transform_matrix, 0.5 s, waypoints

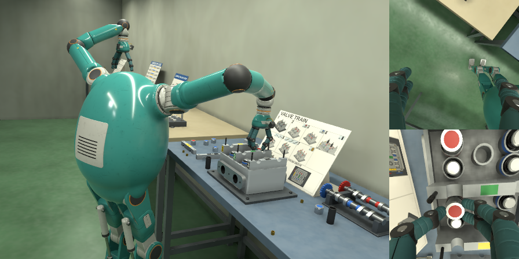R 252 -516 1008, -2 -1 -100, -87 50 1, 23, tips 0 -20 145, 12 19 146, -12 19 146. L 337 429 1256, 0 0 -100, 0 -100 0, 126, tips 0 75 145, 12 -74 147, -12 -74 147. Base. Camera -1003 -1058 1400, 79 56 -24, 59 -81 7
right matrix: -0.500 -0.866 -0.021 0.252 -0.866 0.500 -0.008 -0.516 0.017 0.014 -1.000 1.008; gripper: 0.023; thumb: 0.000 -0.020 0.145; index: 0.012 0.019 0.146; middle: -0.012 0.019 0.146
left matrix: 1.000 0.001 0.003 0.337 0.001 -1.000 -0.002 0.429 0.003 0.002 -1.000 1.256; gripper: 0.126; thumb: 0.000 0.075 0.145; index: 0.012 -0.074 0.147; middle: -0.012 -0.074 0.147
base: 0.000 0.000 0.000

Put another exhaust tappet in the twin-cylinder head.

right matrix: -0.500 -0.866 -0.020 0.251 -0.866 0.500 -0.008 -0.514 0.017 0.014 -1.000 1.006; gripper: 0.008; thumb: 0.000 -0.016 0.144; index: 0.012 0.015 0.145; middle: -0.012 0.015 0.145
